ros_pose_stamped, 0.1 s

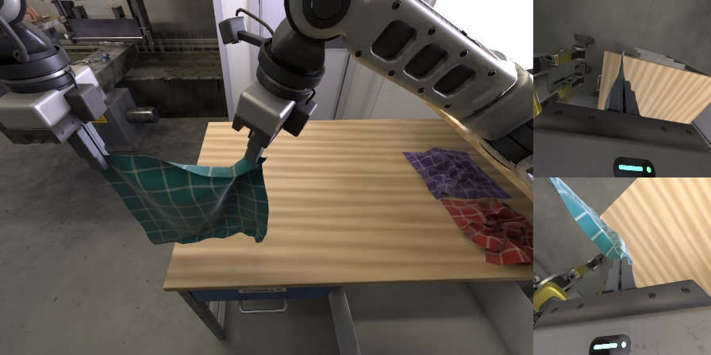R 388 18 1139, 15 31 -94, 90 -44 0, 2. L 382 258 1127, 0 0 -100, 100 3 0, 2. Base. Head 0 46. Camera 121 0 1357, 70 0 -72, 0 -100 0
right_pose: {position: {x: 0.3883, y: 0.0180, z: 1.1391}, orientation: {x: -0.836, y: -0.520, z: -0.149, w: 0.091}}
right_gripper: {position: 0.0019}
left_pose: {position: {x: 0.3824, y: 0.2580, z: 1.1275}, orientation: {x: -0.696, y: -0.718, z: -0.003, w: 0.000}}
left_gripper: {position: 0.0018}
base: {forward: 0.0000, left: 0.0000, turn_left: 0.000}
head: {pan: -0.001, tilt: 0.798}

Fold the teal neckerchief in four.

right_pose: {position: {x: 0.3884, y: 0.0179, z: 1.1392}, orientation: {x: -0.836, y: -0.520, z: -0.149, w: 0.091}}
right_gripper: {position: 0.0000}
left_pose: {position: {x: 0.3824, y: 0.2579, z: 1.1273}, orientation: {x: -0.696, y: -0.718, z: -0.002, w: 0.000}}
left_gripper: {position: 0.0026}
